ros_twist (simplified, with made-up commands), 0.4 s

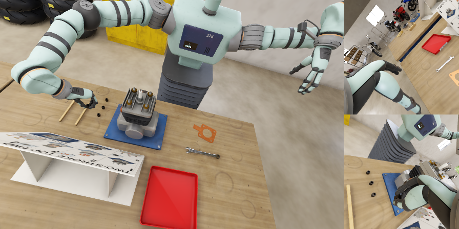R 524 -389 137, -1 -2 -100, -54 84 -1, 5, tips 14 30 104, 21 49 105, 5 47 105. L 391 328 397, 0 0 -100, -100 0 0, 81, tips 13 10 103, 18 -89 104, 3 -90 105. Base. Camera 868 -106 665, -60 8 -79, -14 97 20

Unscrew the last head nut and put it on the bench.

right_twist: {linear: {x: -0.002, y: 0.001, z: -0.160}, angular: {x: 0.02, y: -0.01, z: -1.21}}
right_gripper: {position: 0.000}
right_thumb: {thumb_x: 0.000, thumb_y: 0.000, thumb_z: 0.000}
right_index: {index_x: 0.000, index_y: 0.000, index_z: 0.000}
right_middle: {middle_x: 0.000, middle_y: 0.000, middle_z: 0.000}
left_twist: {linear: {x: -0.001, y: -0.002, z: 0.001}, angular: {x: 0.00, y: 0.00, z: 0.00}}
left_gripper: {position: 0.081}
left_thumb: {thumb_x: 0.000, thumb_y: 0.000, thumb_z: 0.000}
left_index: {index_x: 0.000, index_y: 0.000, index_z: 0.000}
left_middle: {middle_x: 0.000, middle_y: 0.000, middle_z: 0.000}
cmd_vel: {linear: {x: 0.000, y: 0.000}, angular: {z: 0.000}}
